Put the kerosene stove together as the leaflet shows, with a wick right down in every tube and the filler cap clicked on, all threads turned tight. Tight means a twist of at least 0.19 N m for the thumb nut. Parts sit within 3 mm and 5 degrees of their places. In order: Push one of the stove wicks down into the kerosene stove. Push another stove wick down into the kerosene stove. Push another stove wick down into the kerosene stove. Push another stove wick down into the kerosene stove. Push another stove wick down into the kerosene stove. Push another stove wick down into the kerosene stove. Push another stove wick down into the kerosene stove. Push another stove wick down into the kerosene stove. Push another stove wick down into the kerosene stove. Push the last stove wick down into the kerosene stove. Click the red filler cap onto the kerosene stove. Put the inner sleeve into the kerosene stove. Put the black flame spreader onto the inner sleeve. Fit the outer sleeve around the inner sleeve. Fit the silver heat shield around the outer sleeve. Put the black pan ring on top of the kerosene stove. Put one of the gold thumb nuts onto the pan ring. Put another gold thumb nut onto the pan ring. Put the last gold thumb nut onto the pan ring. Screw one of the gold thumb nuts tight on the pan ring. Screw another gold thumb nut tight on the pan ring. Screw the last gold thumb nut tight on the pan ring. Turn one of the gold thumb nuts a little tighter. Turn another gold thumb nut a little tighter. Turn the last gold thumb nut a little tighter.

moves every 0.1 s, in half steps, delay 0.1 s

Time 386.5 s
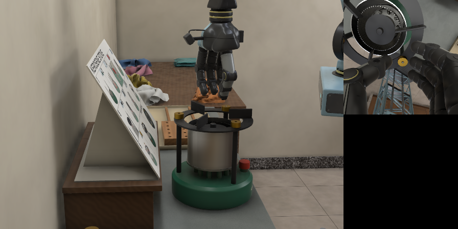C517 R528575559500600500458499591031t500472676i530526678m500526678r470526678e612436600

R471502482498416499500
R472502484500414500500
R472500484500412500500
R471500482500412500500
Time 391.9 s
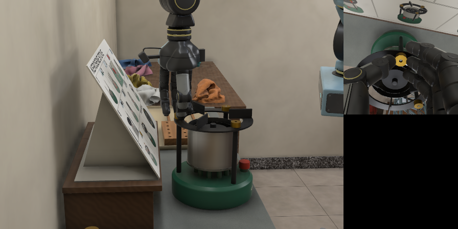C517 R503584542500600499489501599018t500479675i530517677m500521678r470516677e593452577

R500500503500586500500i500499500
R500500503500588500500
R500500503502582501500t500506498m500495498
R502498501503556500500t500502500i500501500m500498500
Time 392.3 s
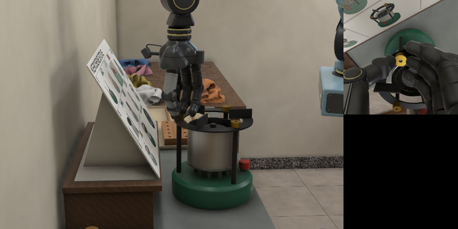C517 R503584543500600499552501586017t500479675i530516677m500520678r470516677e596453571

R502496501501528498500t500499500m500501500
R500494503500504500500i500502500r500501500
R502494501500486500500t500499500i500502500m500502500r500502500
R500496500500454500500t500498500i500502500
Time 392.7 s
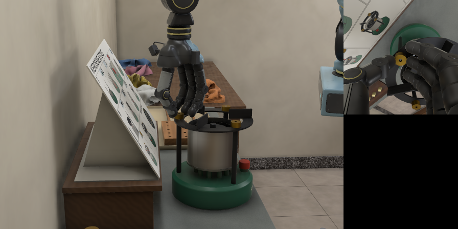C517 R503583543500600500572500569019t500478676i530517677m500521678r470516677e598454568

R498498499500426500500t500496500i500504500m500504500r500505500
R499498502500412500500t500494500i500506501m500505500r500508501
R499498502500410500500i500506501
R500500500500410500500i500505501m500502500r500505501
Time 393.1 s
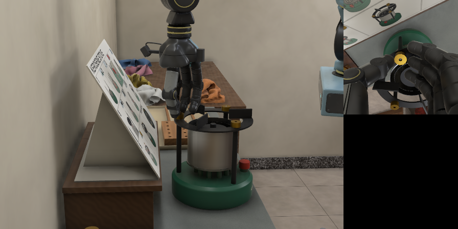C517 R502583543500600500533500594026t500475676i530521677m500524678r470521677e596452573

R500500500498410499500
R502500501498410499500
R499498502500410500500
R500500500500410500500r500501500
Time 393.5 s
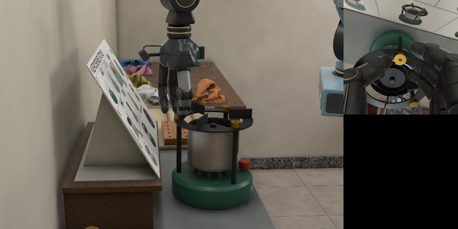C517 R502583543500600500466500594031t500472676i530525678m500526679r470525678e592451580

R500500500500412500500
R500500500501412498500
R500500500500410497500
R498500499498410499500
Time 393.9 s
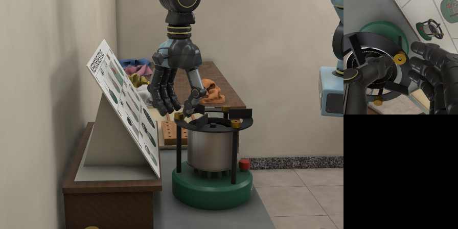C517 R502583543500600500415499553031t500472676i530526678m500526679r470526678e589450585

R499500502498410499500
R502500501500410500500
R500500500500410500500
R500500500500412500500
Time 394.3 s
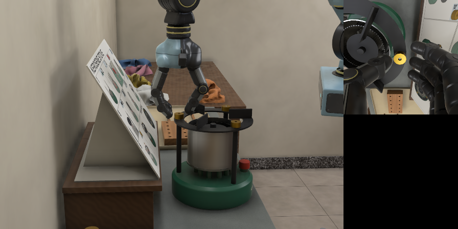C517 R502583543500600500401500488031t500472676i530526678m500526679r470526678e585450591

R500500500498412499500
R501500498498410499500
R500500500500410500500
R502500501500410500500e488504519
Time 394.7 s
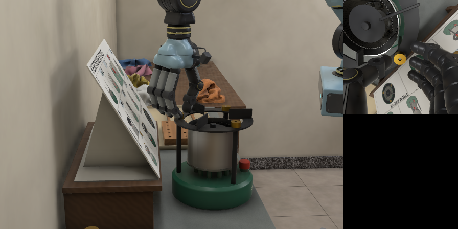C517 R502583542500600500436500423031t500472676i530526678m500526679r470526678e581451599

R503500500500410500500
R501498498500410500500
R499498502501412498500
R500500503501412498500
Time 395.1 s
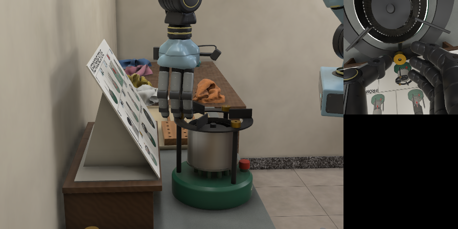C517 R502583542500600500498500400031t500472676i530526678m500526679r470526678e578452604

R502500501500410500500
R503500500498410499500
R500500500498410499500
R500502500500410500500
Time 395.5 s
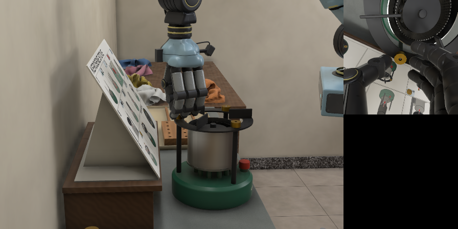C517 R503583542500600500554500416031t500472676i530526678m500526679r470526678e575453608

R502500501500410500500
R502498501500412500500
R499500502500412500500
R499504502500410500500
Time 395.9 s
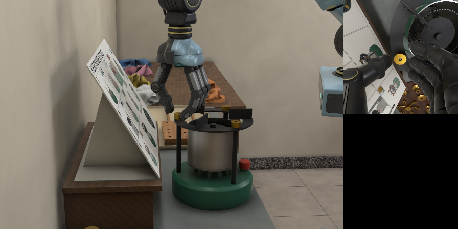C517 R503583542500600500595500467031t500472676i530526678m500526679r470526678e571455615

R502506501498410499500t500501500i500499500m500497499r500499500
R500508503498410499500t500504500i500496500m500494499r500495500
R499506502500416500500m500494500
R500504500500448500500t500504500i500496500r500495500
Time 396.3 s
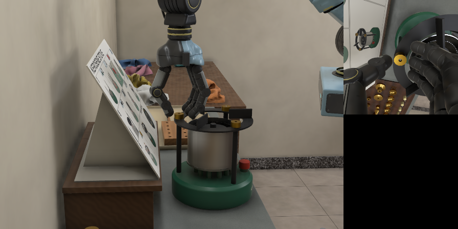C517 R503584543500600500594500534028t500473676i530525678m500524678r470525678e565459622

R501500498500482500500t500504500i500495500m500496500r500495500
Rt500504500m500500499r500496500
R500500500t500501500i500501500m500498499r500501500
Rt500504499i500500499m500496499r500500499
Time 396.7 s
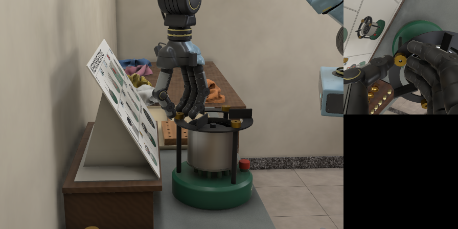C517 R503584543500600500584500555022t500476676i530519678m500521678r470519678e563461625

Rt500507497i500499499m500494498r500499499
R500500500500522500500t500508497i500497499r500497499
R500500500500560500500t500508497m500493498r500497499
R503500500500586500500
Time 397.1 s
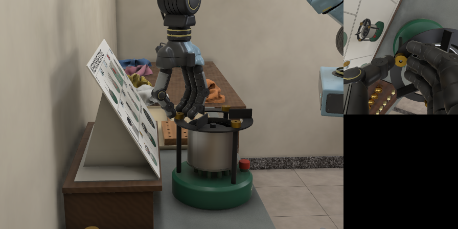C517 R503584543500600500590500544020t500478675i530518677m500521678r470518677e564460624

R503500500500594500500
R503500500500594500500i500499500r500499500
R501500498500596500500
R501500498500596500500
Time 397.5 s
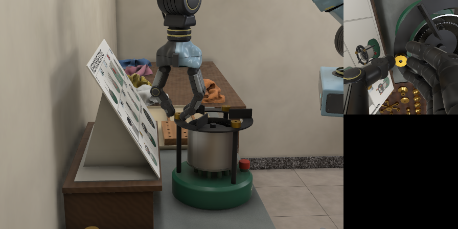C517 R503584543500600500597500476020t500478675i530517677m500521678r470516676e569457617

R501500498500596500500
R501498498502594501500
R501500498502594501500
R500500497500594500500
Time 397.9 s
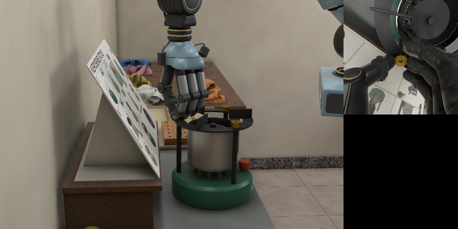C517 R503584543500600500558500419020t500478675i530517677m500521678r470516676e573454610

R498500499500596500500
R498500499500596500500
R501500498500594500500
R500500500500594500500i500499500
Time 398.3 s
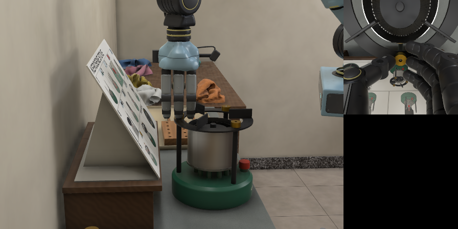C517 R502584542500600500490500400018t500479675i530517677m500520678r470516676e577452603

R500500500500594500500
R501500498500596500500
R501500498502596501500
R498502499502594501500t500505499i500501500
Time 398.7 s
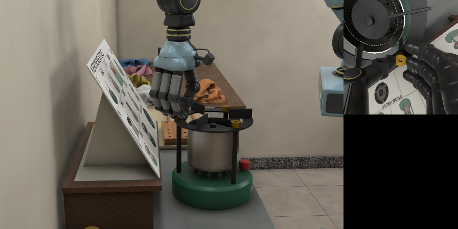C517 R502584543500600500428500431017t500479675i530516677m500520678r470516676e581451597

R498502499499594502500t500502500i500502501m500496499r500502501e520498465
R499502502499596502500
R500502500502596501500
R500502500502594501500
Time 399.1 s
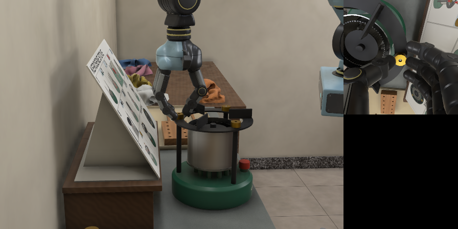C517 R502584543500600500400500504017t500479675i530517678m500519678r470517677e586451589

R499502502500594500500
R499502502499594502500
R499502502502596501500t500504499r500499500
R502502501502596501500
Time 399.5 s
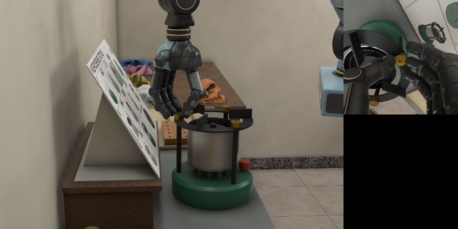C517 R502584543500600500421500561017t500479675i530517678m500519678r470517677e589451585

R500502500500594500500
R500502503500594500500
R500502503502596501500i500499500m500496499
R500502500502596501500
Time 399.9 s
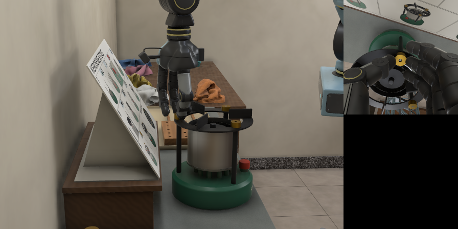C517 R503584543500600499480501598017t500479675i530517678m500519678r470516677e592451578

R500502500502594501500
R502502501500594500500
R502502501500592500500t500503499
R502500501500564500500t500501500m500499500
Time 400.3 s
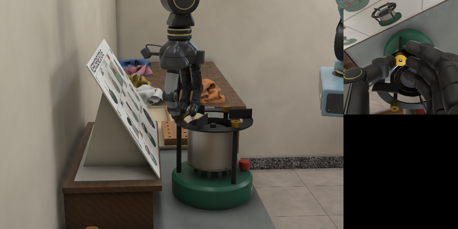C517 R503584543500600499549501587017t500479675i530517678m500519678r470516677e596453572

R502498501502530501500t500499500m500501500
R500496503502506501500i500501500r500501500
R499492502501490498500t500499500i500502500m500501500r500502500
R499494502501456498500t500499500m500502500
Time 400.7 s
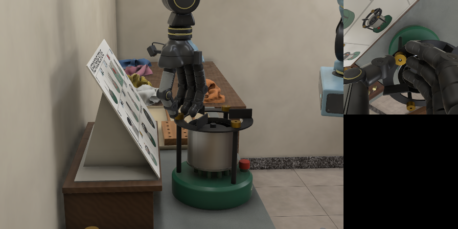C517 R503583543500600500564500577019t500478675i530517678m500520678r470517677e598453569

R499498502500424500500t500497500i500505500m500503500r500505500
R502500501500408500500t500494500i500508500m500505500r500507500
R500498500500404500500r500507501
R500500500498404499500m500503500
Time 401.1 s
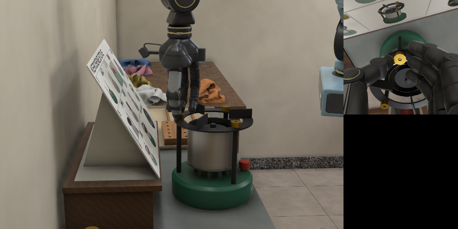C517 R503583543500600500515500599026t500475676i530523678m500524678r470522677e595452574

R500500500498404499500
R499500502500406500500
R500498500500406500500
R498500499498404499500e486498525
